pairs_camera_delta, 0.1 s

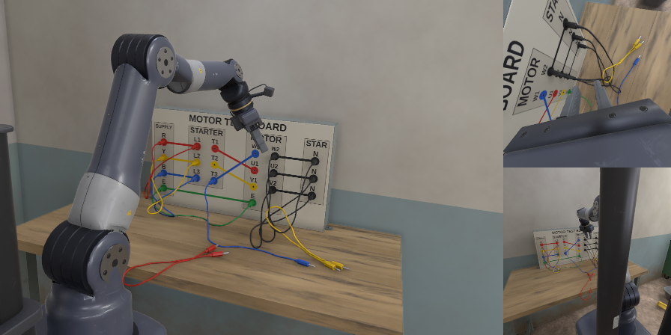R 28 -61 1152, 42 82 39, 25 31 -92, 28. Base. Camera 503, 5 -97 -25

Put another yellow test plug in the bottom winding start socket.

position x=+26 y=+4 z=-21 rotation rx=-1.3 ry=+9.6 rz=+2.5
